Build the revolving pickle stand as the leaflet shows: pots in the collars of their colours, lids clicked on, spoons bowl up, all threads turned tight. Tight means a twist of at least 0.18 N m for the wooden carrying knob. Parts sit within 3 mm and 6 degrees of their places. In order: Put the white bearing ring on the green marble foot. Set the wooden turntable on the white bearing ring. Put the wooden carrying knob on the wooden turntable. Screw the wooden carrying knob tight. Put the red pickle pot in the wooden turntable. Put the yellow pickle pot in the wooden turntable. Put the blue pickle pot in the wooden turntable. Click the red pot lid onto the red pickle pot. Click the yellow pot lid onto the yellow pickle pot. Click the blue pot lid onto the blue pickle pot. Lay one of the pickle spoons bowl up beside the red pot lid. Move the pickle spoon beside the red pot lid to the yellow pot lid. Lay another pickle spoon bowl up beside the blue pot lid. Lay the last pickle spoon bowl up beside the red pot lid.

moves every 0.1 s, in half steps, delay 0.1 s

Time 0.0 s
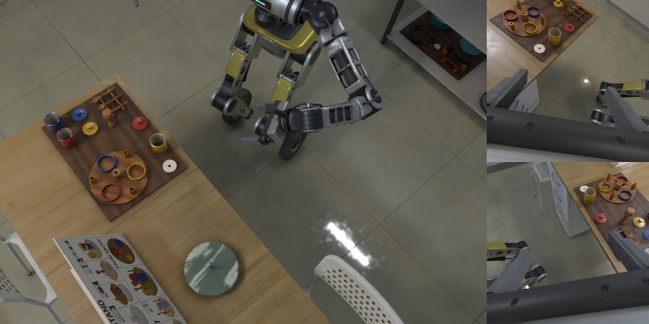C564 R429800542522564426410484459110e443782648 L509804429430565531537496593110e596805450

hold
R500494500 L500494500
R500482500e500482500 L500482500e500482500
R500466500e500464500 L500466500e500464500
R500454500e500454500 L500452500e500454500
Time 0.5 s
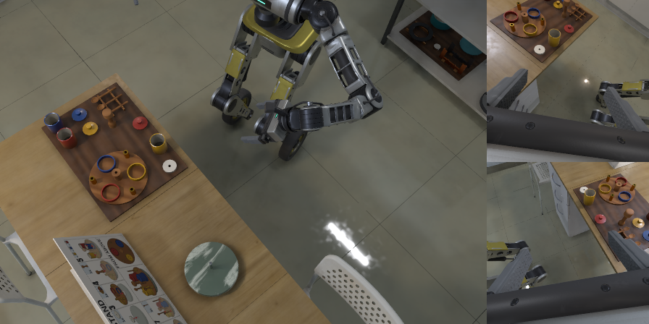C564 R429796542522564426410484459110e442779648 L509799429430564531537496593110e596802450

R500446500e496456498 L500446500e496454498
R500448500e497456500 L500450500e496454498
R500456500e500456500 L500456500e500456500
R500462500e501456502 L500462500e503458500
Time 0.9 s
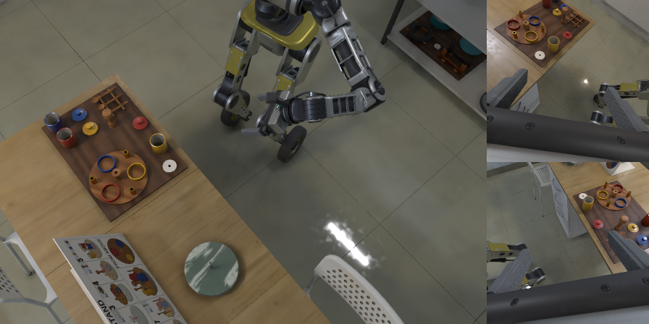C564 R429785542522564426410484459110e442769648 L509789429430564531537496593110e596792450

R500472500e504460502 L500472500e504464502
R500486500e504476502 L500486500e504478502
hold
hold
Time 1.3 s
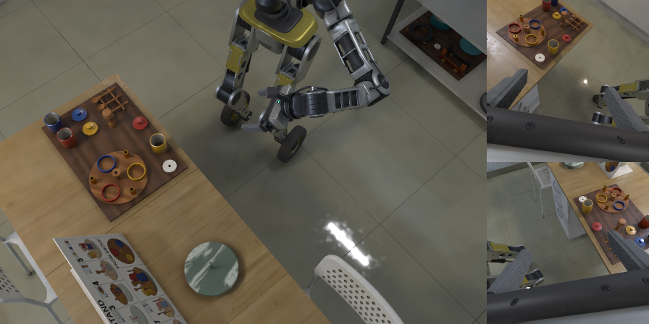C564 R429781542522564426410484459110e443763648 L509785429430565531537496593110e596786450

hold
hold
hold
R500500500 B500500505
L500500500 B500500515
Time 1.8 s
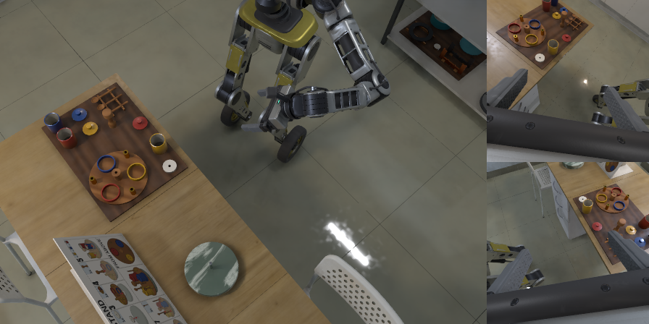C564 R429781542523564426410484459110e442764647 L509785429430565530537496593110e597787451

B500500526
R502500499 L502500499 B500500536
B500500545
L503500500 B500500554
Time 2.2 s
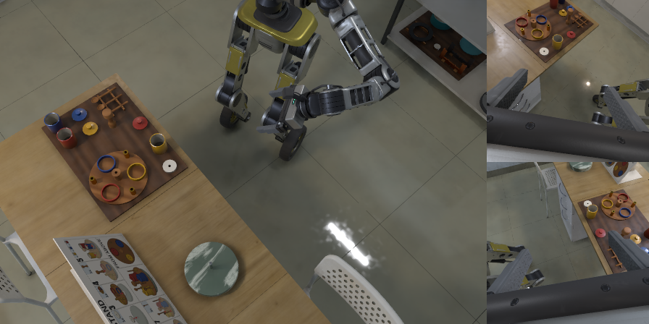C564 R431781532530564429415484450110e434764638 L523785428427565523527496596110e608787458

R501500497 B500500562
B500500568
B500500572
B500500576
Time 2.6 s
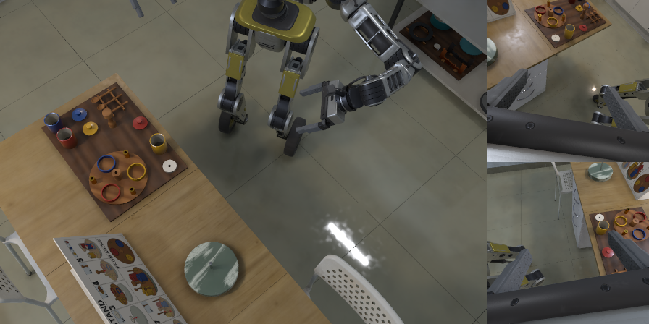C564 R440781510546564438429484431110e419763617 L553785430424564505504496600110e627787476

L502500499 B500500579
B500500579
B500500578
B500500576
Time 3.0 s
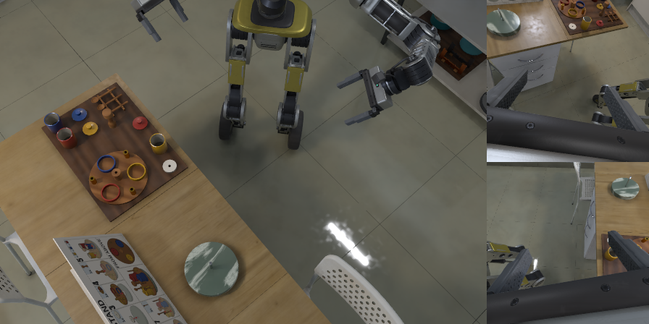C564 R453781492558564449445484418110e409763589 L580785438424564489483496599110e644787502

B500500573
B500500568
B500500561
L498500500 B500500553
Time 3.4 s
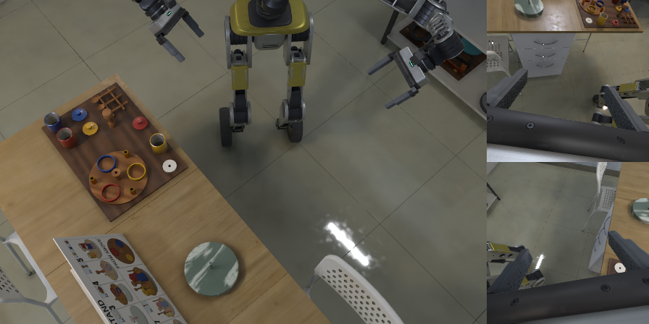C564 R469781478567564462463484408110e405763564 L604785451428564474463496593110e653786527

B500500545
B500500536
R498500502 B500500526
L498500500 B500500515
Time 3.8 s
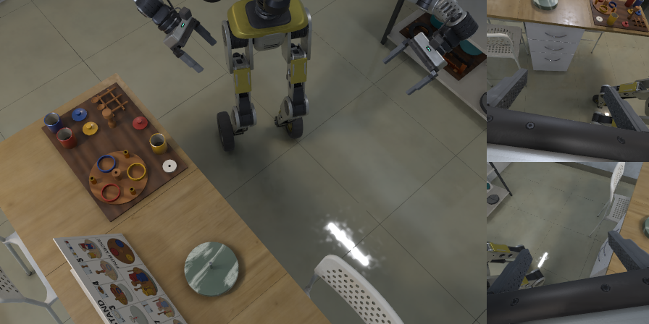C564 R478781472571564470474484405110e406763550 L616785460432564466453496588110e656787541

L496500497
hold
hold
hold
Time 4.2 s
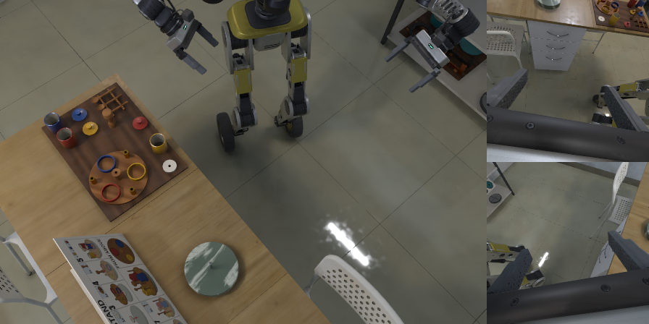C564 R479781471571564470474484405110e406763549 L616785461432564465452496588110e656787542

hold
B503500500
B511500499
B521500499
B532500499
